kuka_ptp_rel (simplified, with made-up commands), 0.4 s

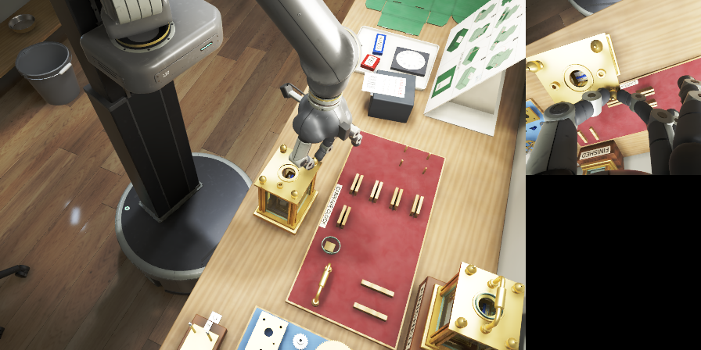R joints 22 29 34 118 -37 47 -68, 525 58 167, 0 0 -100, 11 99 0, 9, tips 0 -17 175, 30 103 173, 0 15 177, -30 102 173. Torso joints 872. Base. Camera 799 -410 885, -38 41 -83, 75 66 -1

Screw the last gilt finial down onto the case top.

PTP_REL {A1 -8.59, A2 -1.95, A3 -10.24, A4 -0.05, A5 8.11, A6 -1.93, A7 39.72}
GRIP(0.0)
SET_index({index_x 0.0, index_y -2.7, index_z 1.2})
SET_ring({ring_x 0.0, ring_y -4.3, ring_z 1.4})
